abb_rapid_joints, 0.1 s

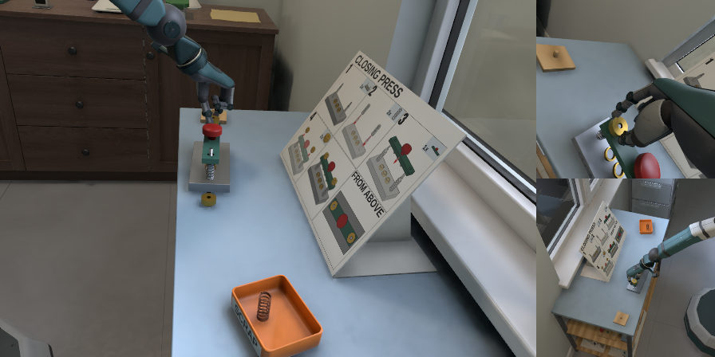R joints 2 35 95 13 0, 695 -4 97, 0 0 -100, 100 -3 0, 4, tips 1 32 124, 30 57 125, 7 44 71. Torso joints 485. Camera 287 -837 502, 49 71 -51, 85 -51 10
MoveAbsJ [1.7,35.2,94.9,13.0,0.0], vmax, fine, tool0;
g_MoveTo 4.2;
Set_thumb [0.7,31.5,124.2];
Set_index [29.9,57.3,125.3];
Set_middle [6.8,44.1,70.5];
Set_torso [485.1];

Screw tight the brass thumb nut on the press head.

g_MoveTo 0.0;
Set_thumb [12.1,37.5,122.7];
Set_index [22.3,49.8,121.3];
Set_middle [6.8,44.0,69.7];
